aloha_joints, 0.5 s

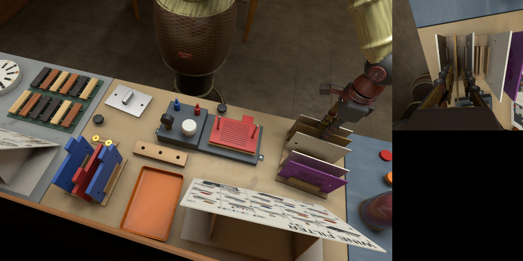R joints -48 49 9 71 0 50 -33, 522 550 139, 0 1 -100, 99 -16 0, 19. Torso joints 284. Base. Camera 983 227 785, -49 -10 -87, -23 97 2
[-0.839, 0.851, 0.154, 1.241, 0.004, 0.881, -0.578, 0.15, 0.284, 0.000, 0.000, 0.000]

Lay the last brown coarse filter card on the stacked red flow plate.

[-0.839, 0.848, 0.155, 1.245, 0.005, 0.875, -0.578, 0.00, 0.284, 0.000, 0.000, 0.000]
